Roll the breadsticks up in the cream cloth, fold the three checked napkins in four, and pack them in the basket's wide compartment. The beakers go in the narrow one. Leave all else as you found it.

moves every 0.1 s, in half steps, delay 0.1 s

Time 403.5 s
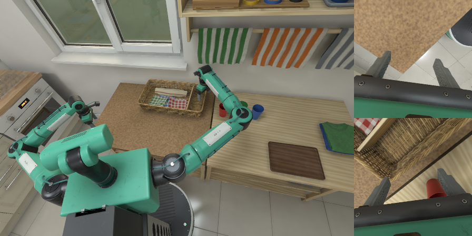C554 R529724451500600500574500568093e560676363 L335721408500600500530500405084e269686346

R586506463500518500500e528500451
R586510463500520500500
R584514464500520500500
R577522467500516498500
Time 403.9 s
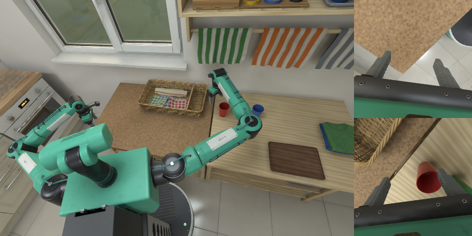C554 R548727443499600500583501556093e567677352 L335721408500600500530500405084e269685346

R568524473500514498500
R545522482500512500500
R524514489
R509506494500502498500
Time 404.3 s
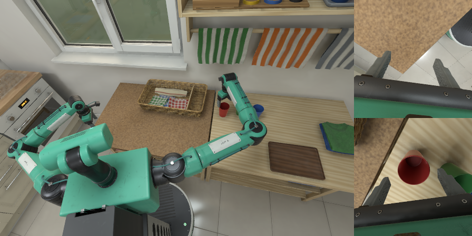C554 R559732440499600500587501549093e569678347 L335721408500600500530500405084e269685346

hold
hold
R497510497
R497524497500500500496
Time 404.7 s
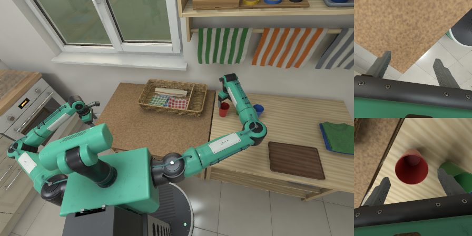C554 R560733439500600499587500549093e569678347 L335721408500600500530500405084e269685346

R498536498
R498540498
R498538498502500500497
R496528499
